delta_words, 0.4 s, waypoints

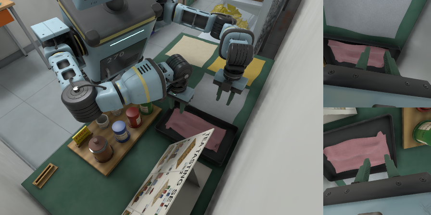R 37 613 481, 0 100 0, -83 -1 55, 35. L 229 603 509, -6 99 -10, 81 -1 -58, 34. Base. Camera 729, -3 78 62, 100 4 0

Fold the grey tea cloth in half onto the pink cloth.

R right 89 up 8 away 49 tipaway 4 cw 2 tipright 3 L right 51 down 4 away 137 tipaway 11 tipright 8 B500500500
